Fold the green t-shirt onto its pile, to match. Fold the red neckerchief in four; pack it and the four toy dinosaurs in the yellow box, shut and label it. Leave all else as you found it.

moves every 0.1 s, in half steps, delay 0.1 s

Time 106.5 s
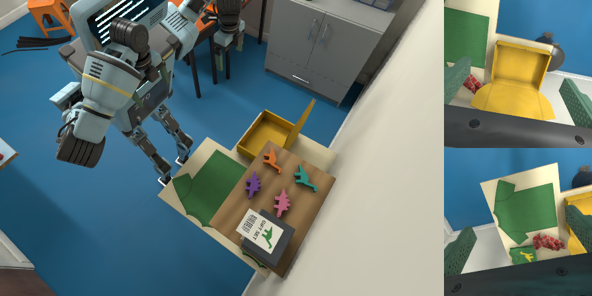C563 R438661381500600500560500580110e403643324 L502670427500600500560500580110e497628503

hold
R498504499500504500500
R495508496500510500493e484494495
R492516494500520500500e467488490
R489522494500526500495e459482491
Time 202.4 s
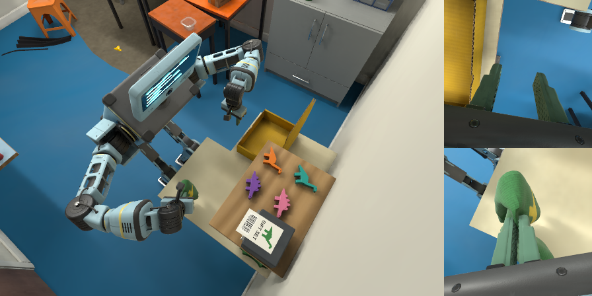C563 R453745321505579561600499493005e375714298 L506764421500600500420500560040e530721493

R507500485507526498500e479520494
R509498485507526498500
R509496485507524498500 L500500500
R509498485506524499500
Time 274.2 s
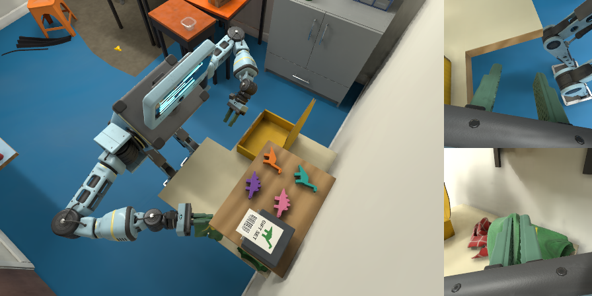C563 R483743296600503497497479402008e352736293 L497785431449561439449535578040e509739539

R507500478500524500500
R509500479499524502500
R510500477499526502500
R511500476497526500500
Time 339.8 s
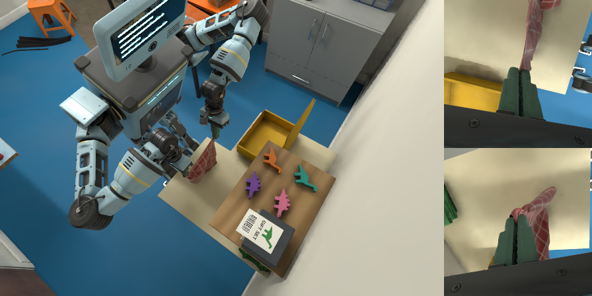C563 R456731338516598488422520559002e393693292 L486731379500595468422520559002e522646457

hold
hold
hold
hold
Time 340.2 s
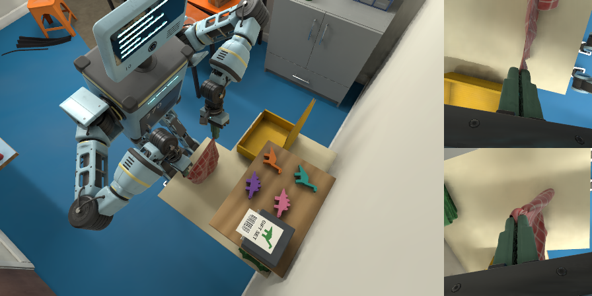C563 R456731338516598488422520559002e393693292 L486731379500595468422520559002e522646457

hold
hold
hold
hold
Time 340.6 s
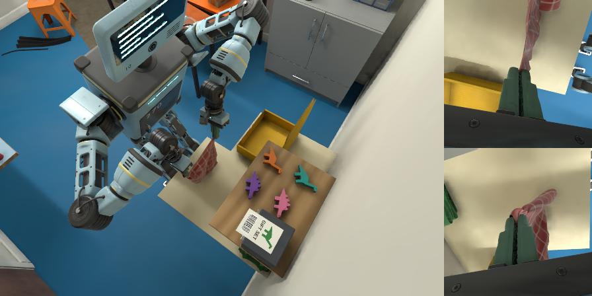C563 R456731338516598488422520559002e393693292 L486731379500595468422520559002e522646457

hold
hold
hold
hold
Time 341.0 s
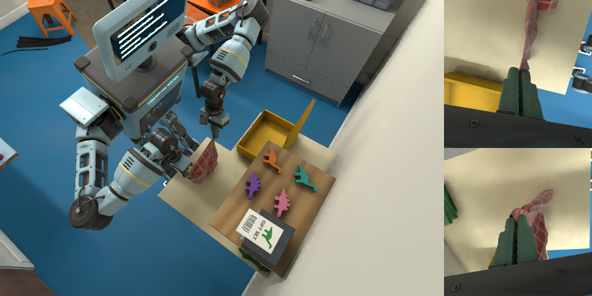C563 R456731338516598488422520559002e393693292 L486731379500595468422520559002e522646457

hold
hold
hold
hold
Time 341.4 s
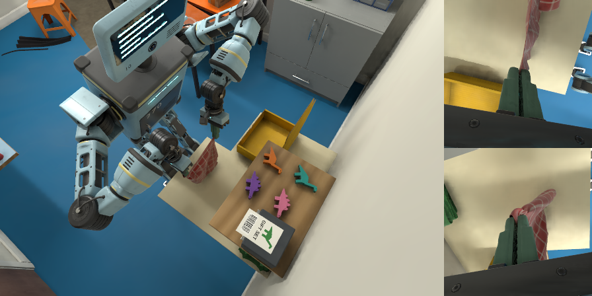C563 R456731338516598488422520559002e393693292 L486731379500595468422520559002e522646457

hold
R498500499498484503500
R498500499494468505500
R500500500491450505500
